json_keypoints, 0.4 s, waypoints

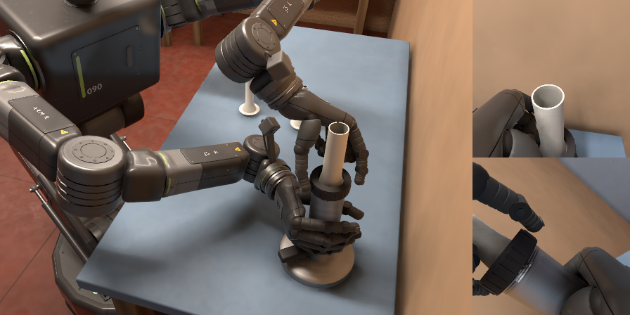R 705 42 112, 93 37 1, 37 -93 0, 12, tips 15 17 123, 22 48 124, 4 41 122, -12 47 122, -28 58 109. L 662 36 193, 45 -31 -83, -57 -82 0, 45, tips 15 -6 125, 15 -87 126, 6 -44 74, -10 -40 66, -22 -39 60. Base. Camera 885 -382 663, -52 51 -68, 71 71 -1
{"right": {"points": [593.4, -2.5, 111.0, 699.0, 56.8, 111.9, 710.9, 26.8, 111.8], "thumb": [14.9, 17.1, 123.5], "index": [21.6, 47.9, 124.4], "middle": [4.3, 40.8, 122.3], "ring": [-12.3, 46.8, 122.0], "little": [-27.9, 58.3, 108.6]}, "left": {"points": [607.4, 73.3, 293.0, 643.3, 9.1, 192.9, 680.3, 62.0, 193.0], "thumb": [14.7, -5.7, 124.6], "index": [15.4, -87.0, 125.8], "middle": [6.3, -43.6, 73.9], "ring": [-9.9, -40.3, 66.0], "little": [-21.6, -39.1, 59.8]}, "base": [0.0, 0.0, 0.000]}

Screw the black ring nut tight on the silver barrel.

{"right": {"points": [590.6, 6.2, 112.5, 704.1, 46.5, 112.5, 709.2, 27.2, 112.4], "thumb": [16.1, 28.4, 123.1], "index": [19.0, 32.6, 117.4], "middle": [4.3, 40.7, 122.3], "little": [-27.7, 58.4, 108.6]}, "left": {"points": [599.0, 56.7, 292.5, 649.4, 3.7, 192.1, 671.5, 64.1, 191.9], "thumb": [14.9, -5.8, 124.6], "index": [15.4, -87.1, 125.8], "middle": [6.3, -43.9, 73.8], "ring": [-9.9, -40.9, 66.0], "little": [-21.1, -39.1, 59.1]}}
